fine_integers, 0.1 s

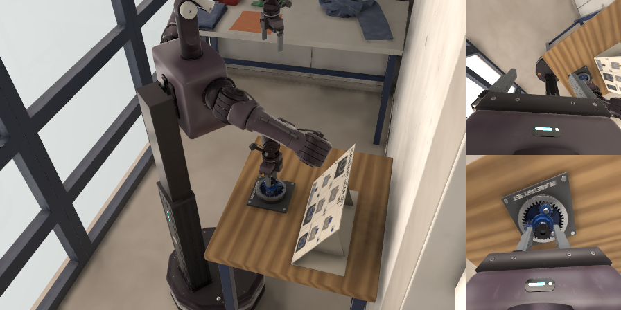R 241 -197 92, 0 0 -100, 88 47 0, 41. L 485 162 480, 0 0 -100, 0 -100 0, 110. Base. Camera -434 -1274 1428, 31 66 -68, 87 -49 -7
24109,-19718,9164,-16102,-26947,7,4130,48524,16232,48024,-31405,-8,31,11000,0,0,0

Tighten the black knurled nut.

24063,-19728,9176,-9811,-29850,-32,4130,48544,16224,48018,-31405,-7,43,11000,7,3,3
